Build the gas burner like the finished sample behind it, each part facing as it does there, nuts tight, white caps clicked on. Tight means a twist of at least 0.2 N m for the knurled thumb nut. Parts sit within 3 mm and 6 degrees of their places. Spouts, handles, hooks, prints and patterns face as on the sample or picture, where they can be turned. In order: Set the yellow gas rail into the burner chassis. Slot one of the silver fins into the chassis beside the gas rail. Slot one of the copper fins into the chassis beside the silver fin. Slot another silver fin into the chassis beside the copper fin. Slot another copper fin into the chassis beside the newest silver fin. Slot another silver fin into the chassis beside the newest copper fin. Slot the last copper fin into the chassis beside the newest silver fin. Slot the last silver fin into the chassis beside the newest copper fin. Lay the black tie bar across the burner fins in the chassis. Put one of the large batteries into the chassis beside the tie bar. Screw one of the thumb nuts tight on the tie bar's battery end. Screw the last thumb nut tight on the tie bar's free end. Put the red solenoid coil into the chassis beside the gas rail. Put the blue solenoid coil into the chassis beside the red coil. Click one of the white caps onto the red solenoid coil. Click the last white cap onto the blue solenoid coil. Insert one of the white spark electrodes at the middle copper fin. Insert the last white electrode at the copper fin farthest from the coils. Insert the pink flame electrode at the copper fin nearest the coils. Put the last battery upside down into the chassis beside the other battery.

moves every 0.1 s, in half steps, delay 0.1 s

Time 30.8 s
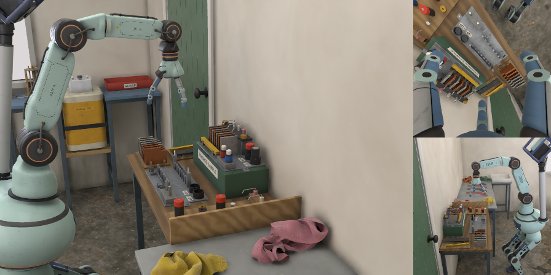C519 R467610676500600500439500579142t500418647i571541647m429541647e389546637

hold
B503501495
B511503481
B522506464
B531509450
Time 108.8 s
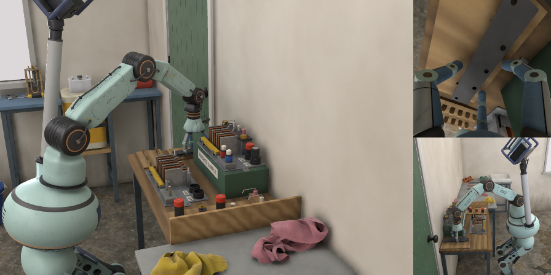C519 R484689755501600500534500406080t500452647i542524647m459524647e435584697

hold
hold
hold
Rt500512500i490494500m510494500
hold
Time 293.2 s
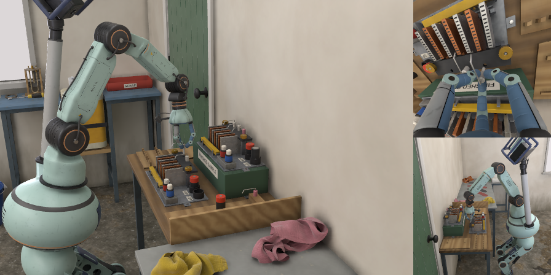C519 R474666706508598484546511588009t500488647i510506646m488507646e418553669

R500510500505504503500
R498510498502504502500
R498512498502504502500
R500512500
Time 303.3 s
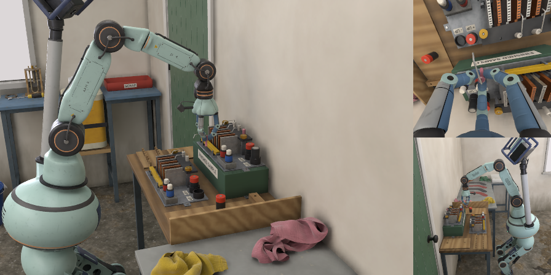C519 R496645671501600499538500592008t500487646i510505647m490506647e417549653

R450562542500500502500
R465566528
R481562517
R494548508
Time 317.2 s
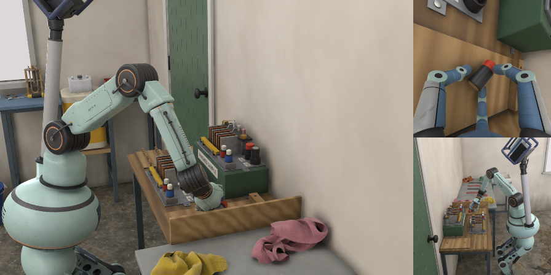C519 R508689612531571563593465494042t500472647i525514647m474515646e446578609

Rt500502500i498499499m505497500
Rt500503498i494496497m504497498
Rt500506496i489494494m508494495
Rt500505498i492496497m505496497
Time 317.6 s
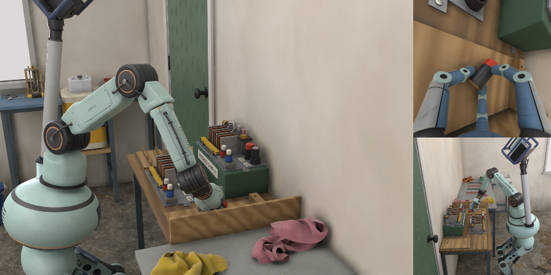C519 R508689612531571563593465494036t500475647i524514647m478513647e446578608

Rt500505498i492496497m506496497
Rt500506498i492495497m507496497
Rt500506497i491495497m508495496
hold
hold
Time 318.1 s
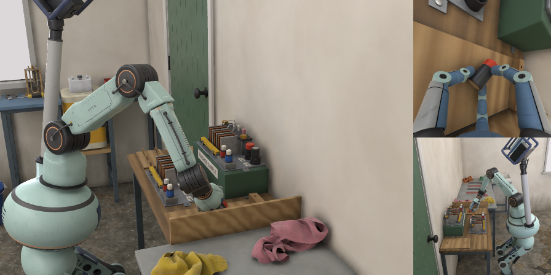C519 R508688612531571563593465494035t500476647i524513647m478513646e446578608

R500496502498500502500m507495497
R501490506497500503500
R504480509493500504500i494496498m506496498
R507474515489500505500t500504499i498499499m505496498
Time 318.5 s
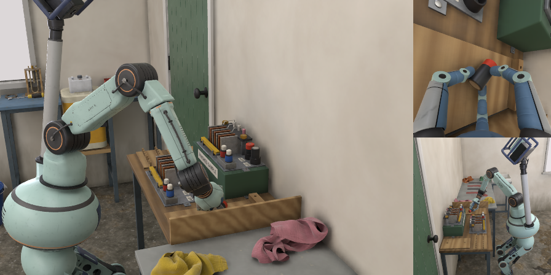C519 R508687612530572562594465495033t500476646i521512646m478513646e446577609

R511472520483500508500i501501501m505495498
R511474522481500508500t500503499i500501500m502495498
R514476525479500509500i499500500m503495499
R514482526478500511500t500505498i498499499m504495498
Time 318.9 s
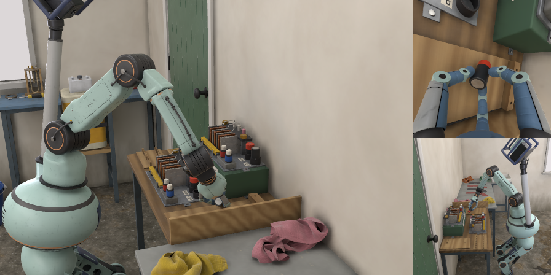C519 R510682616526580554595470498032t500476646i519511645m478514646e443570617

R512490524478500511500i497498499m506495498
R509494521478500511500t500506498m507494497
R507496513485500507500i498498499
Rt500507498i497498499m507493497
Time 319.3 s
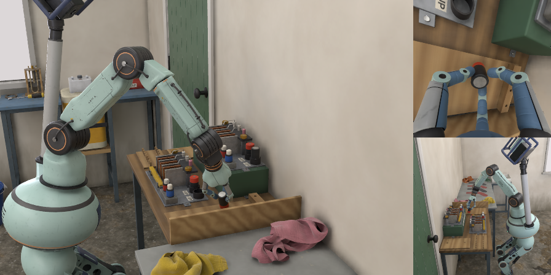C519 R512680621519590540597478503030t500476646i516510645m478513646e442566625

hold
hold
R497482503500496498500
R495464505498492498500
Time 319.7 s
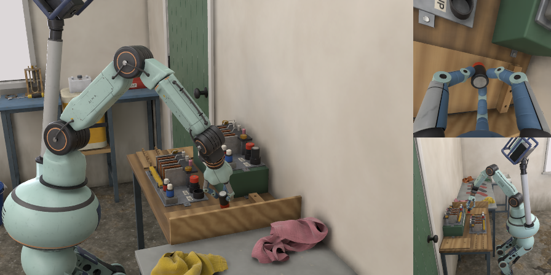C519 R513680621518591538598479503028t500476646i515509644m478513646e442566626

R487456513491478496500
R479460525486464493500
R471466535482450492500
R468474540478440493500m507492496
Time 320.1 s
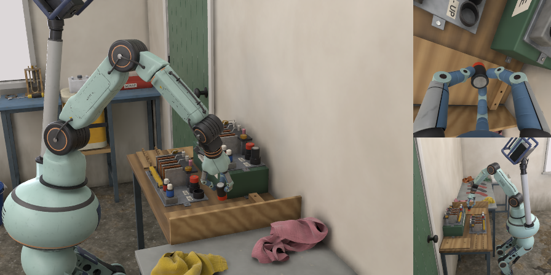C519 R510672624516593535595476520028t500477646i515509644m478513646e437561630

R465482543478434495500
R465486543481432496500
R465490543483434498500
R465492543483432498500
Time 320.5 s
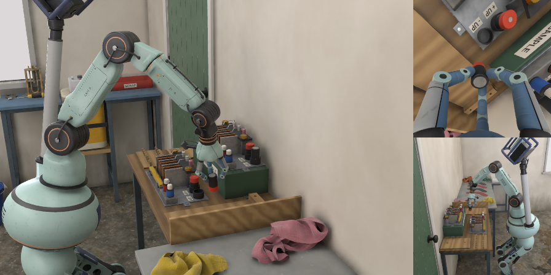C519 R502667633506597524573479565028t500476647i515509644m478513646e431556637

R465498543485432499500
R467502543488436503500
R469510536491444504500
R476516530493450504500
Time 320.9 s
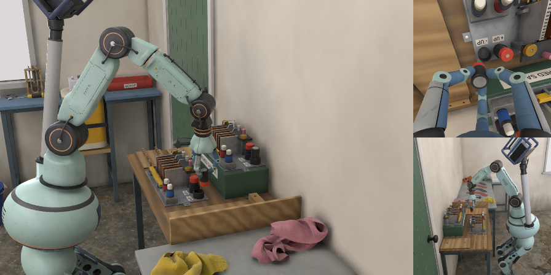C519 R494667642497599514531488594028t500476647i515509644m478513646e427553643

R483524522495464503500
R487530515497478503500
R494524508498490502500
R498512502i499500500m506491497
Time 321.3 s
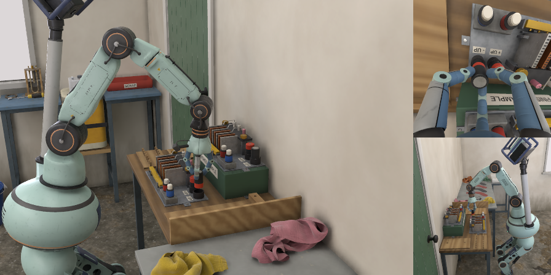C519 R490672647492599507503493600028t500476647i515509644m478513646e429554646

R500504498
hold
hold
hold
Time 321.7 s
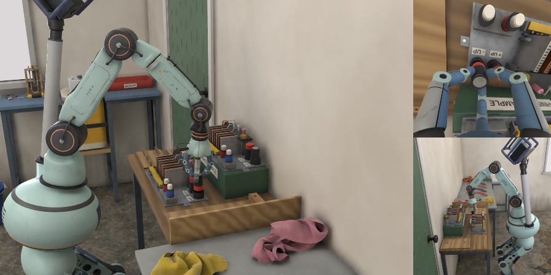C519 R489674647491599507502493600028t500476647i515509644m478513646e430555646

R500502500
R500506498500500498500
R500508498499500496500
R500510498497500497500
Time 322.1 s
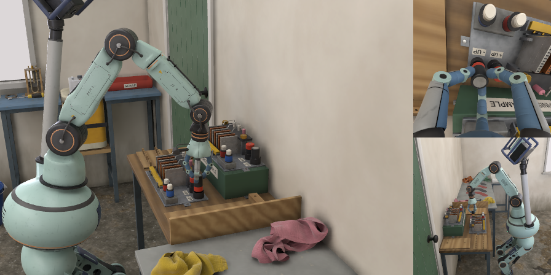C519 R489675647492599507502493600028t500476647i515509644m478513646e430555646

R500510500
R502510500
R500510500
R500510500
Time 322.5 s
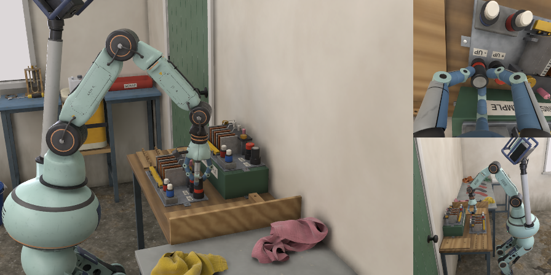C519 R490677647493600506502494600028t500476647i515509644m478513647e431556646

R500510500
R500510500
R500510500
R500510500
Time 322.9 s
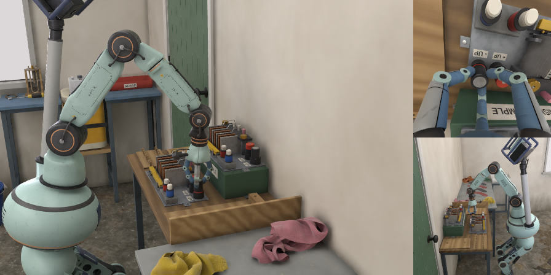C519 R489680647493600506502494600028t500476647i515509644m478513647e432556646

R500510500
R500508500
hold
R500500500
Ri499499499m507493497
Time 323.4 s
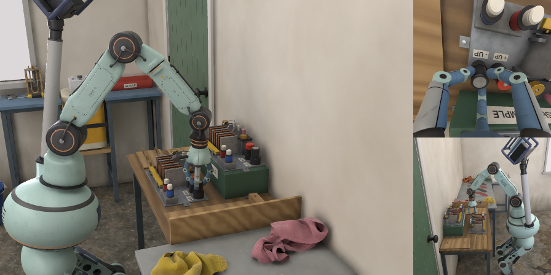C519 R490681647493600506502494600028t500476647i515509644m478513646e433557646

R500500500
hold
hold
hold
Rt500505498m506493497
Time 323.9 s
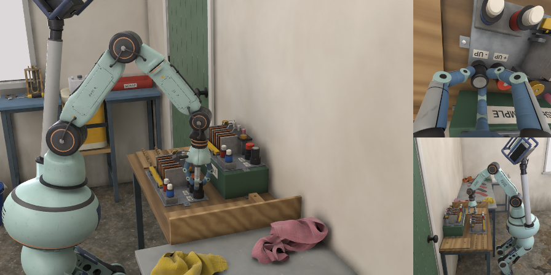C519 R490681647493600506502494600028t500477647i515509644m478513646e433557646

R500498498t500502499i500499500m503497499
R500496498t500499500i501500500m499500500
R500492500t500497500i502502500m497501500
R500478500t500496500i504503500m496502500
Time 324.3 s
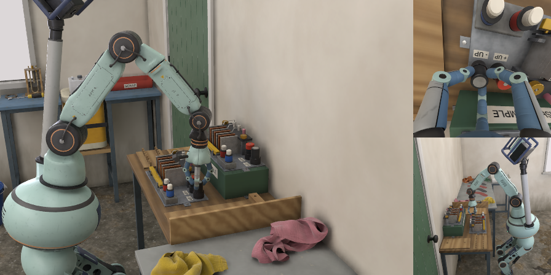C519 R489681647493600506502494600030t500475647i515508644m477513647e433557646

R498460500t500486500i514509502m488507500
R495436503t500476500i525514503m479512500
R487416507500500498500t500478500i525514502
R471402515497500497500
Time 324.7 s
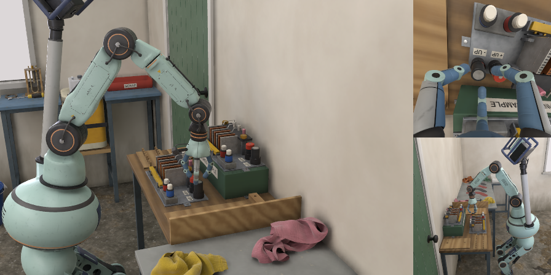C519 R489672647493600506502494600059t500460647i528517646m466520647e428553646

R455402520495500495500
R448412522495498495500
R450426522495500497500i502501500
R454446521497500497500
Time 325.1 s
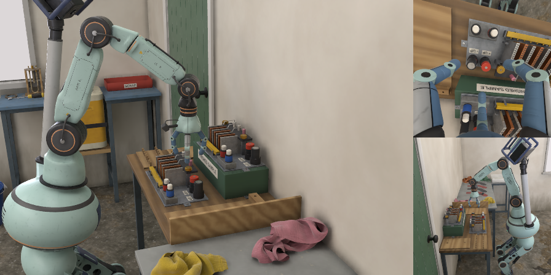C519 R480652651497600503501497600088t500447647i545526647m455526647e408544647

R461468517497500497500
R475492514498500498500
R485510507
R495510503
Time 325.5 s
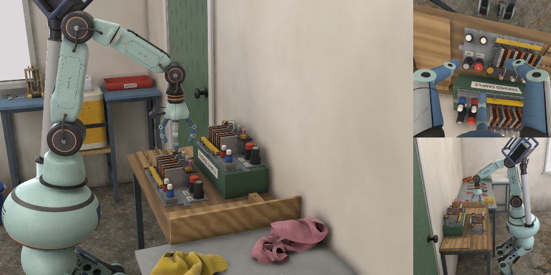C519 R472644655500600500502500600089t500447647i546526647m455526647e396541647

R498504500500500500500
hold
hold
hold
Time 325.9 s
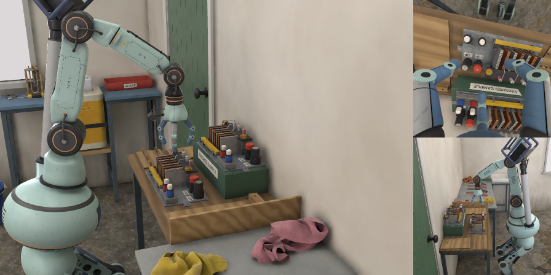C519 R471645655500600500502500600089t500447647i546526647m455526647e395541647

hold
hold
hold
hold
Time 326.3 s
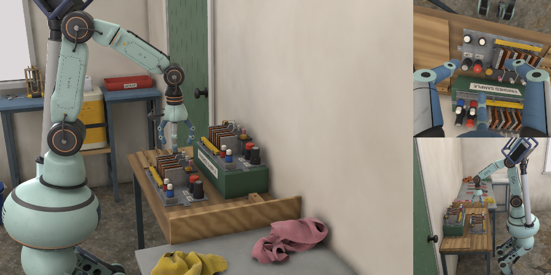C519 R471645655500600500502500600089t500447647i546526647m455526647e396541647

hold
hold
hold
hold
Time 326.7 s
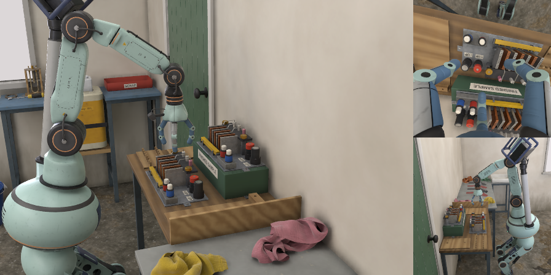C519 R471645655500600500502500600089t500447647i546526647m455526647e396541647

done
